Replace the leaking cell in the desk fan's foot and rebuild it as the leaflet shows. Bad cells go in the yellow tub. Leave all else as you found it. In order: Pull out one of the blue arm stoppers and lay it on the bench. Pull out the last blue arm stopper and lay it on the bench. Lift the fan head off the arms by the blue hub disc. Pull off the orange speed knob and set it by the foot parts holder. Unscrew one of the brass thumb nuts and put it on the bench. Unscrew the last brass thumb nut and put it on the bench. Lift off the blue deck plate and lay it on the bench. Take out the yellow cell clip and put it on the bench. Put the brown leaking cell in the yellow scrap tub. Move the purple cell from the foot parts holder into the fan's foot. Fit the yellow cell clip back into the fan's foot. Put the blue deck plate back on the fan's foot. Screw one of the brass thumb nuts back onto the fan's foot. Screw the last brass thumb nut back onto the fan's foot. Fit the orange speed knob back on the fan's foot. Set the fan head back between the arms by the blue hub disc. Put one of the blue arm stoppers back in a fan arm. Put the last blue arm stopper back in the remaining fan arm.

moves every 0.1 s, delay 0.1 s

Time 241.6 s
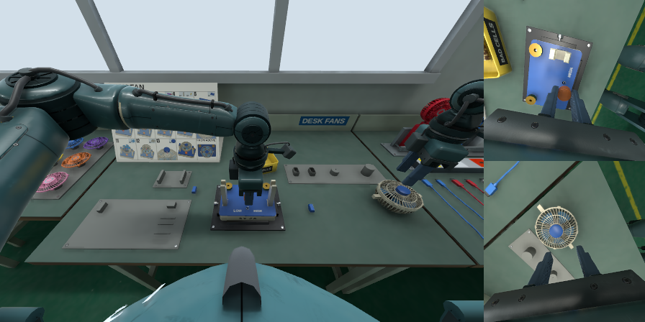C542 R611581327500600500464500407046e632534254 L504589313500600500500500400024e429524310 E500542

R514502499500482500500
R510502499500482500500
R506504500500484500500
R503505500500488500500
R501508500500493500500
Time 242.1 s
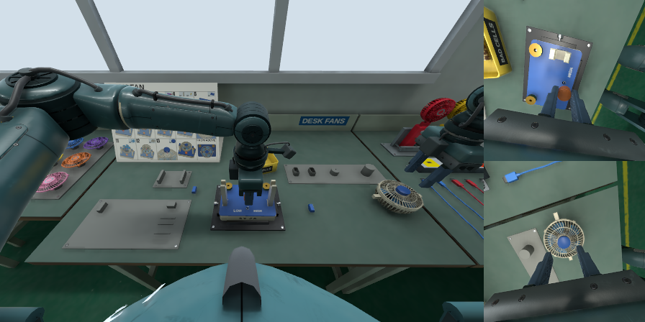C542 R618582326500600500496500400046e633535252 L504589313500600500500500400024e429524310 E500542

R500510500
R500507500
hold
hold
L500508500
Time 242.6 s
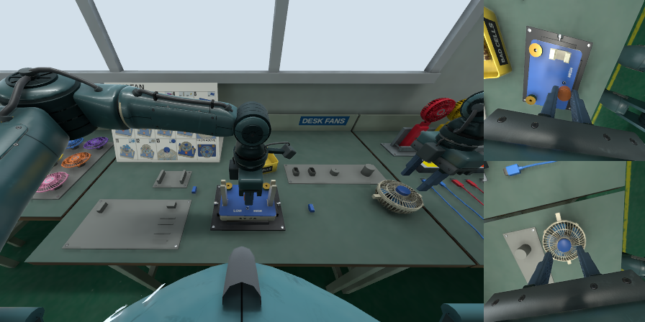C542 R618586326500600500502500400046e633535252 L504589313500600500500500400024e429524310 E500542

L500516500
L500519499
L500518500
L500516500
L500513500
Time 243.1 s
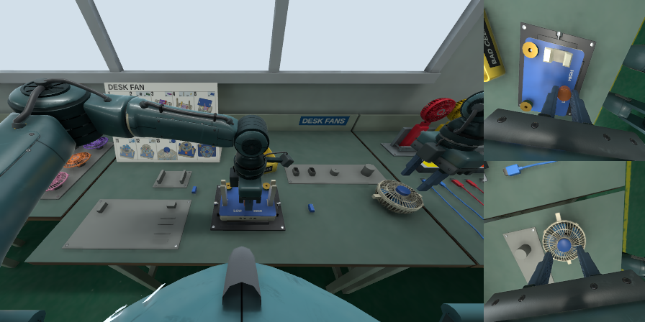C542 R618586326500600500502500400046e633535252 L504596313500600500500500400024e430528310 E500542

L500512500
L500511500
L500510500e502500500
Re500496501 L500513500e502502500
L500514500e502506501
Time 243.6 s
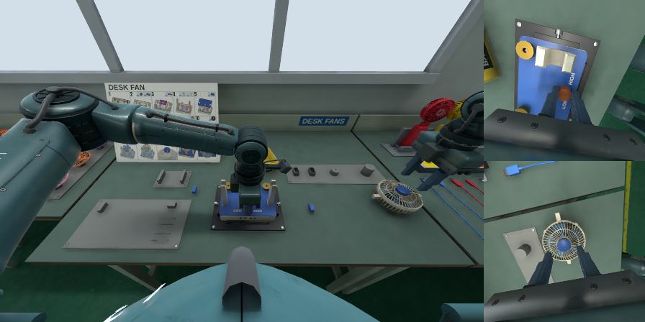C542 R618585326500600501502501400046e633535252 L504600314500600500500500400024e430530311 E500542

hold
hold
hold
R500507501499501500500 L500509500
R500514502 L500504500
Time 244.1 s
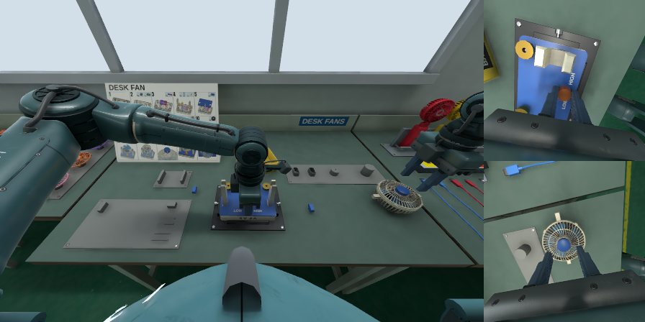C542 R618586326500600501502501400046e633534252 L504600314500600500500500400024e431530311 E500542

R500519502 L500501500
R500519501 L500497500500499500500
R500515500
R501511500
R501506500
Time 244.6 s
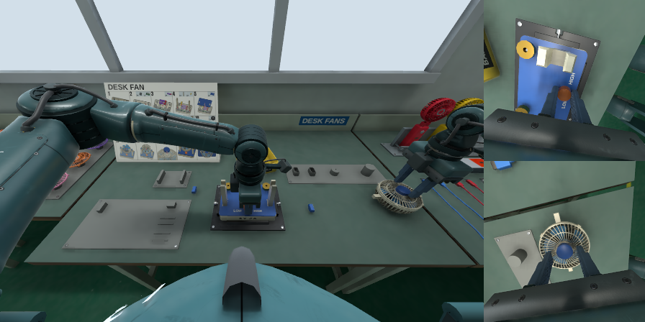C542 R618594326500600500501500400046e632535252 L504600313500600500501500400024e430529310 E500542

R500503500
hold
hold
R500501499500500500474
hold
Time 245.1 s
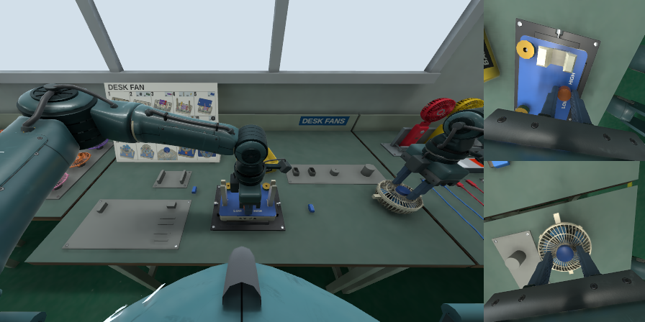C542 R618596326500600500501500400046e633536252 L504600313500600500501500400024e430529310 E500542

R500500500
hold
hold
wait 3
L500499500500500500515
hold
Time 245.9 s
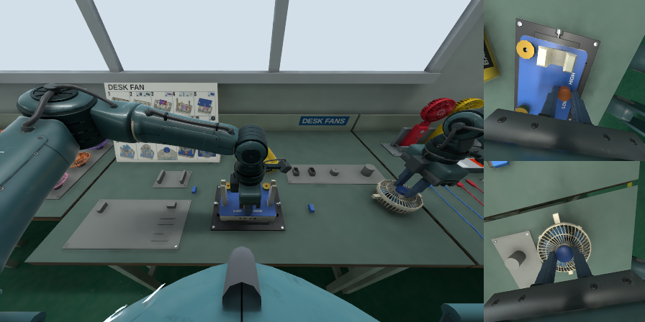C542 R618596326500600500501500400031e633536252 L504600313500600500501500400024e430529310 E500542

hold
hold
hold
hold
R500495500 L500496500
R500487500 L500488500
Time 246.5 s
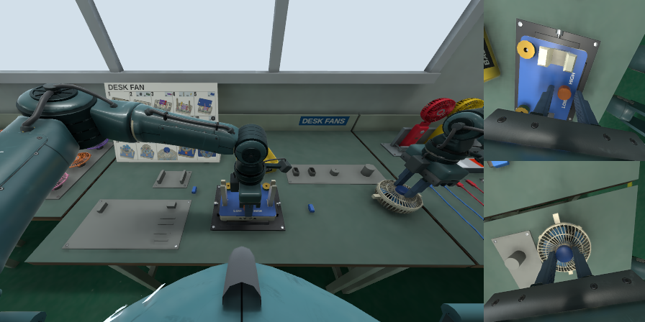C542 R618596326500600500501500400031e633536252 L504599313500600500501500400039e430529311 E500542

R496474499 L498475501
R490459499 L494460502
R479453499 L486454506
R467456499 L476456512
R457465498500501499500 L465465518e469485488
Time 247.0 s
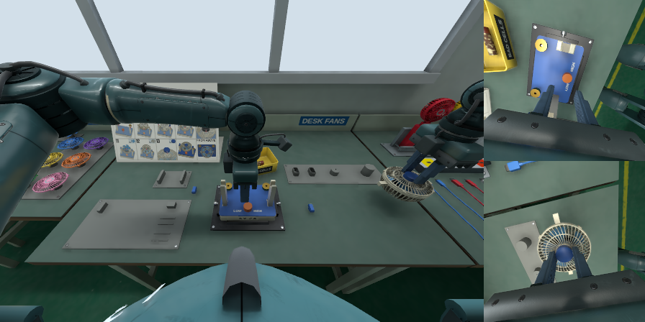C542 R612578326500600500501500400031e632533253 L500582315500600500500500400039e426522309 E500542

R450473497 L457477521e464491486
R446481497 L452488523e463498485
R443487498 L450497524e463504484
R443490498 L451507525e466509485
R443492497 L453516523
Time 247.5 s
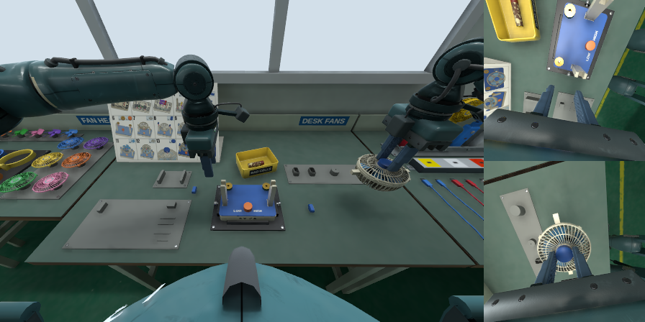C542 R585567324501600500500500400031e628527263 L477573327501600500500500400039e408519301 E500542

R443494497e482482528 L460527520
R442495497 L469538515500500501500
R443494498 L480542510
R444495498 L489539505
R444495497 L496531502e499512501
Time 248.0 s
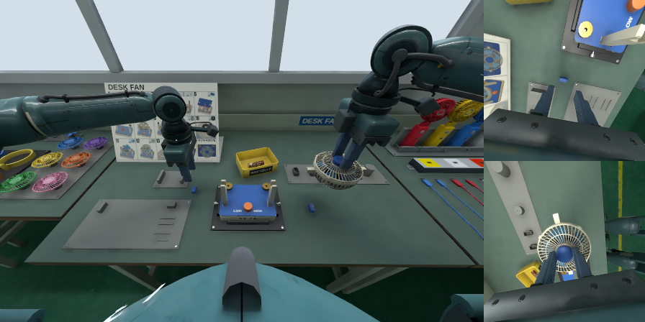C542 R554564322501600499500499400031e618519279 L460591335500600499500499400039e396529296 E500542

R443494497 L499521500e499506500
R443494497 L500510500
R443495497 L501504500
R442495497e454485524
R443497498501501500500
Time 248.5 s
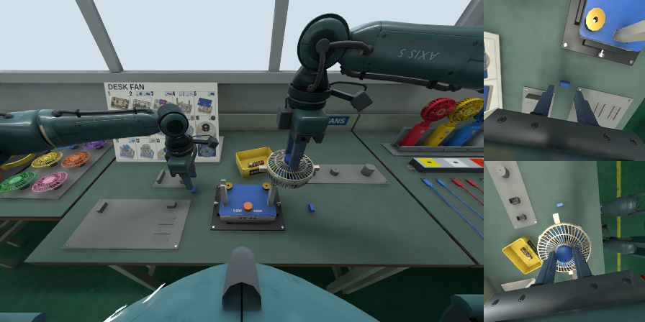C542 R524561320500600499500499400031e598512295 L460598335500600500500500400039e396532296 E500542

R449501498
R459507498
R474510498
R489512499
R497510500
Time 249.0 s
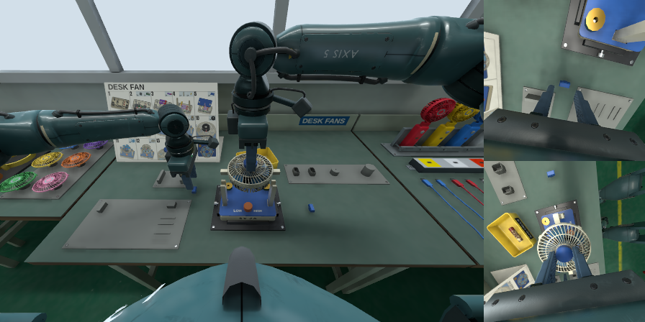C542 R503564319501600500499500400031e577508304 L460598335500600500501500400039e396532296 E500542

hold
hold
hold
R501506499 L500506500
R501513499 L499513499
R501517499 L499518499500501500500
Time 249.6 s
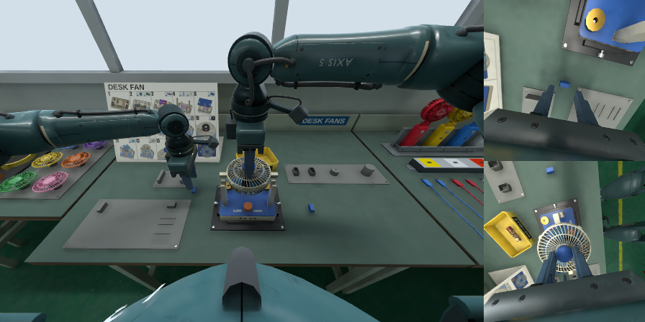C542 R503567319500600500499500400031e577510304 L460599335500600500501500400039e396533296 E500542

R501516499500500501500 L500519499
R500513499 L500516500
R500510500 L500512500
R500507500 L500506500
R500504500 L500503500
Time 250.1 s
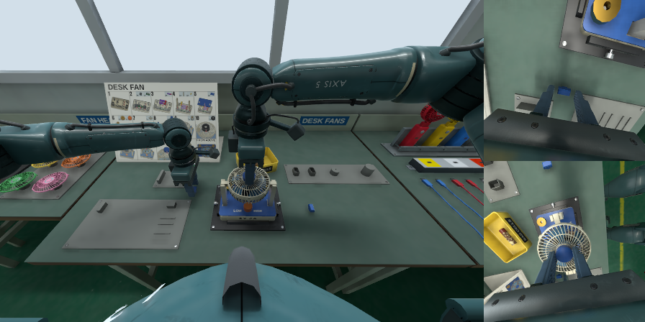C542 R503575319499600500499500400031e578514306 L460607335500600500500500400039e396537297 E500542

hold
hold
L500500500500500500473
R500500500
hold
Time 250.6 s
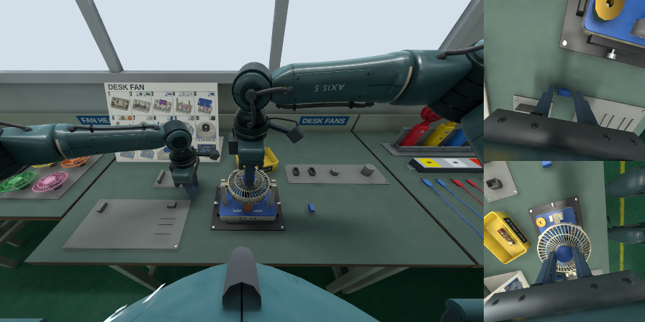C542 R503576319499600500499500400031e578514306 L460608335500600500500500400034e396537297 E500542

hold
hold
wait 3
R500501500500500500515
hold
hold
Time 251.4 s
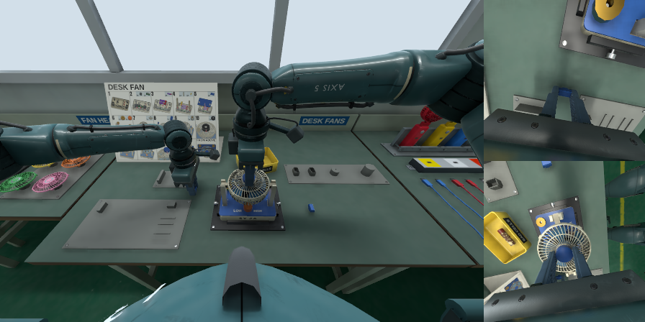C542 R503576319499600500499500400031e578514306 L460608335500600500500500400023e396537297 E500542

hold
hold
hold
R500496500 L500496500
R500489500 L500489500
R510487500500500500492 L505478497
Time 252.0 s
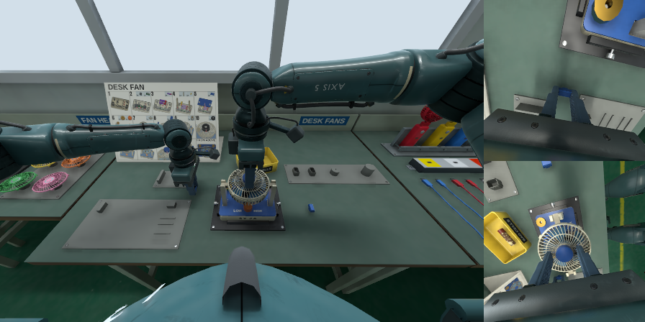C542 R503575318500600500499500400046e578514306 L460607335500600500500500400023e396537297 E500542

R527492500e524495490 L514466492e504482502
R542500499 L522459487e510478505
R548508499 L526457485e513477506
R549514499 L528459483
R550516500 L529459482
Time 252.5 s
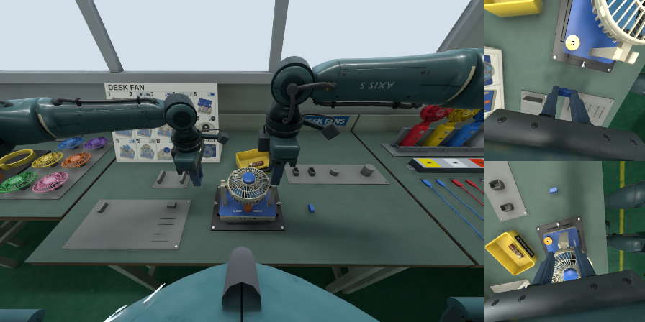C542 R521574319499600500499500400038e592514300 L469588330500600500500500400023e399528298 E500542

R550518500500499499500 L530460482
R548521499 L530461482
R544526499 L528466483
R538531499e526516477 L524474486500499499500e519482503
R528533499e517514484 L517487490
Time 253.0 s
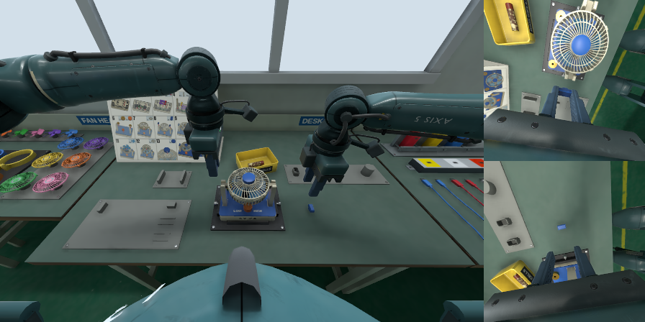C542 R545586318500600500500500400038e612523287 L484569320499600500500500400023e410518302 E500542

R516532500e508513493 L508500495
R507527500 L502507499
R502518500
R501509500
R500504500
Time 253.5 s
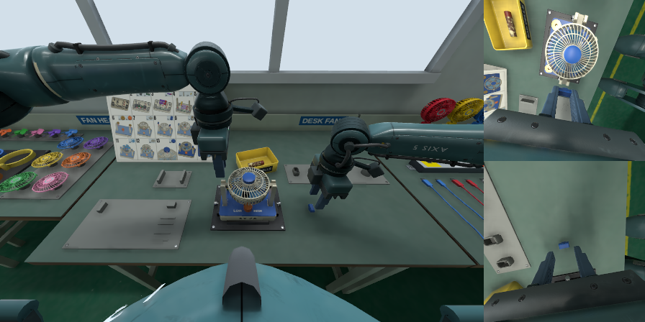C542 R552599318500600500500500400038e617529283 L487568318500600500500500400023e413515303 E500542

hold
hold
hold
L500507500
L500514500
L500517500
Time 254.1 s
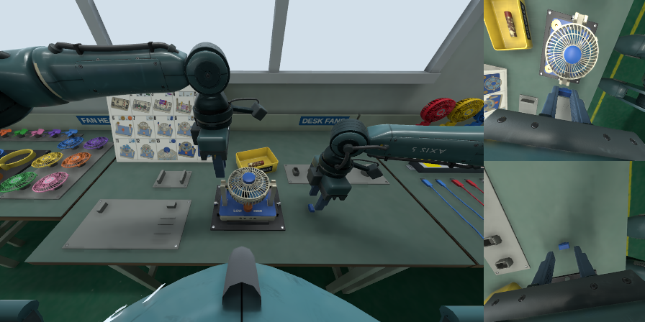C542 R552599318500600500500500400038e617530283 L487569318500600500500500400023e413516303 E500542

L500516500
L500515500
L500513500
L500511500
L500510500
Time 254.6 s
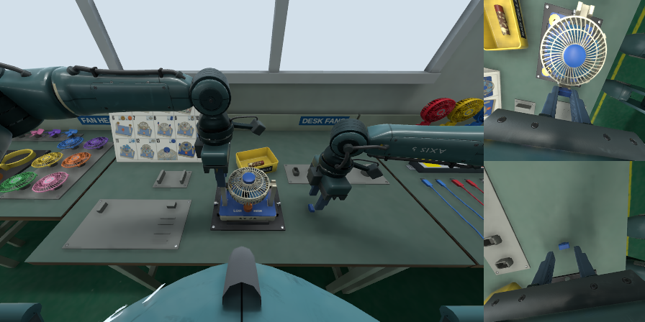C542 R552599318500600500500500400038e617530283 L487577318500600500500500400023e413520304 E500542

L500511499
L500513500499500501500
L499514500
hold
hold
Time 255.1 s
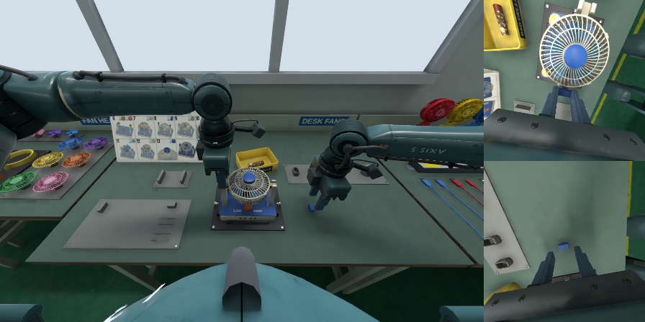C542 R552600318500600500500500400038e617530284 L488579319500600500501500400023e413521305 E500542

R500506501 L499509499
R500513502 L499505499
R499518502 L499501500
R499518501 L499498500
R500515500
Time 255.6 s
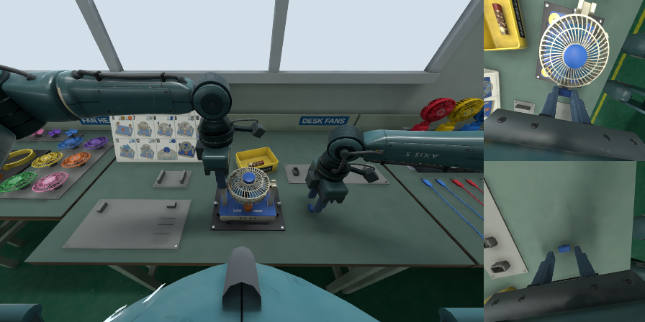C542 R552604318500600500500500400038e617532284 L487578318500600500501500400023e413521304 E500542

R500511500
R500506500
R500503500
hold
hold
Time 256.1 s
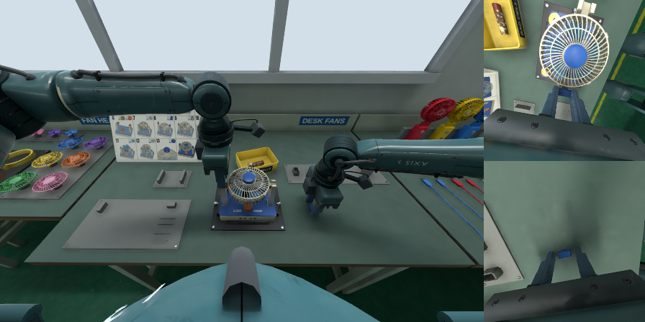C542 R552609318500600500500500400038e616534285 L487578318500600500500500400023e413521304 E500542

R500500500500500500474
hold
hold
hold
hold
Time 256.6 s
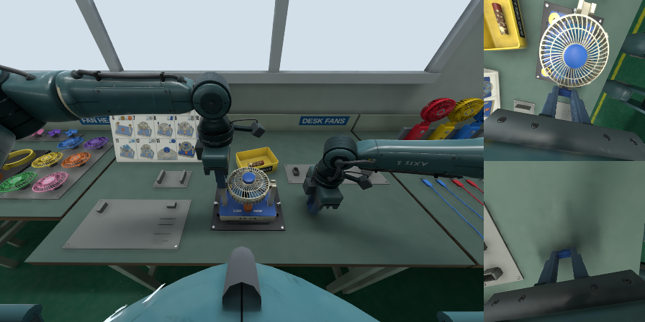C542 R552609318500600500500500400023e616534285 L487578318500600500501500400023e413521304 E500542

hold
hold
hold
L500500500
hold
hold
hold
L500500500500500500515
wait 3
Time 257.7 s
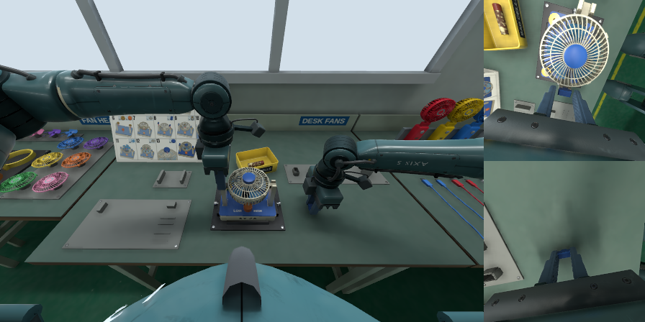C542 R552609318500600500500500400023e616534285 L487578318500600500501500400037e413521304 E500542

R500497500 L500497500
R500491500 L500490499
R496481500 L494484499
R486469500 L480482500
R476461500 L465482501
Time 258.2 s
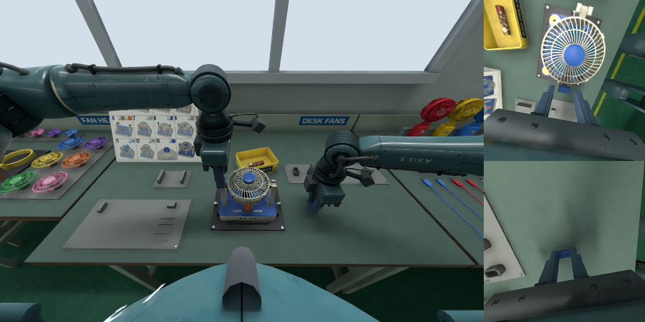C542 R551605318500600500500500400023e616532284 L487574318500600500500500400038e412519303 E500542

R470457501 L455485500
R468458501 L451490500e460500474
R467458501 L451492500
R466460500e473476516 L455493500
R466461501e472475514 L462494500
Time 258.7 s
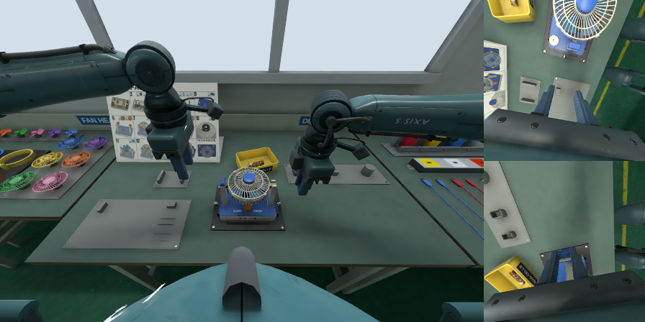C542 R536584319500600500500500400023e607523292 L464567318500600500500500400038e394519292 E500542

R467465501 L471496500
R471472500 L481497500
R478484500 L490498500
R489498500 L496499500
R497506500
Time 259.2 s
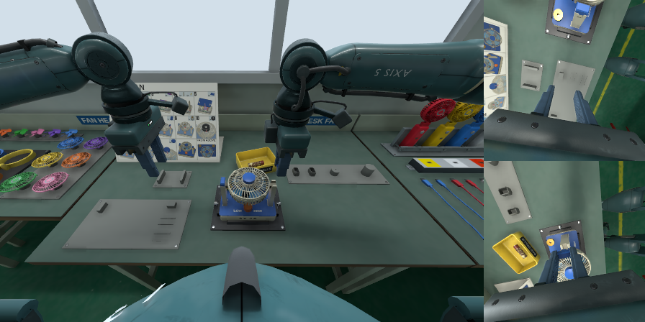C542 R520568319500600500500500400023e593513299 L451565318500600500500500400038e385521283 E500542

hold
R500502500
hold
hold
R500507500
R500514500
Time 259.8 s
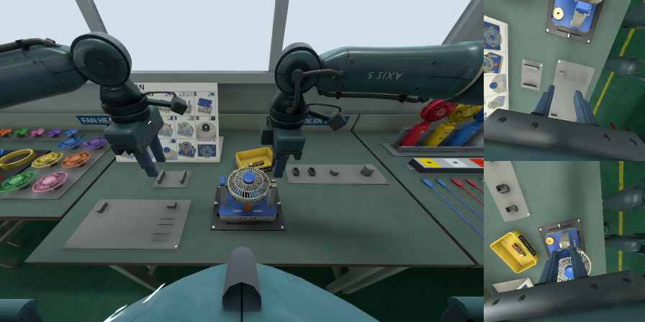C542 R519569319500600500500500400023e592513299 L450565318500600500500500400038e384521283 E500542

R500517500500501500500
R500516500
R500515500
R500513500
R500511500
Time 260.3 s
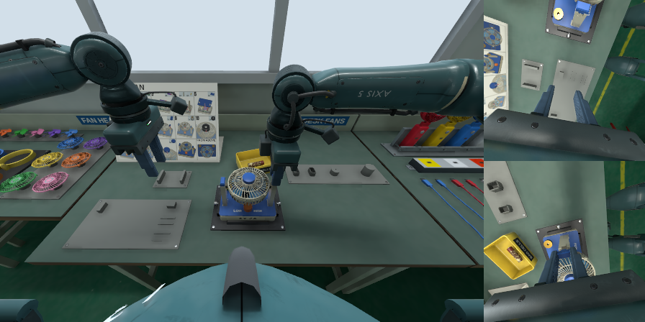C542 R519577319500600500499500400023e593517301 L450565318500600500500500400038e384521283 E500542

R500511500
R500512500
R501514500
R501515500
hold
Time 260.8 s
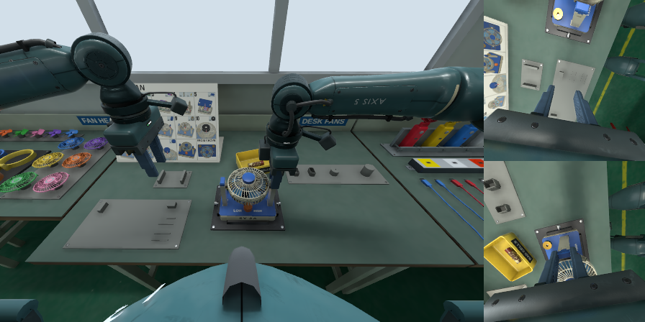C542 R519579319500600501499501400023e593518301 L450565318500600500500500400038e384522284 E500542

R501514501
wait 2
R501510500
R501505500
R501502501
R501499500e500496499
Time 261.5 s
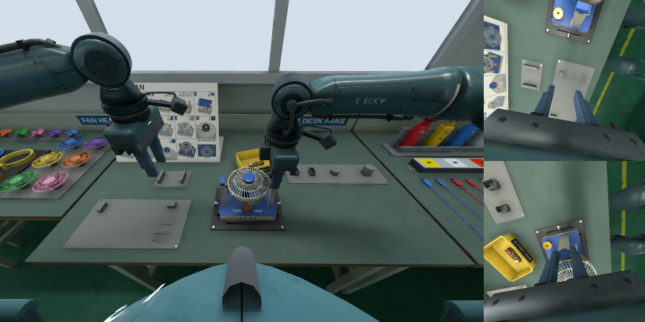C542 R519579319500600500499500400023e593518301 L450565318500600500500500400038e384521283 E500542

R500498500
R500498500
hold
hold
R500500500
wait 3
R500500500500500500515
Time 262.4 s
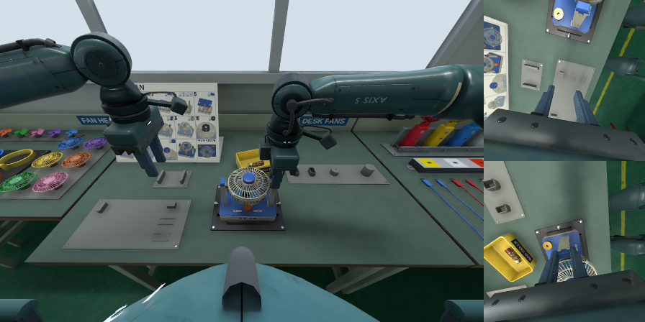C542 R519579319500600500499500400023e593518301 L450565318500600500500500400038e384521283 E500542

hold
hold
hold
R500497500
R500490500
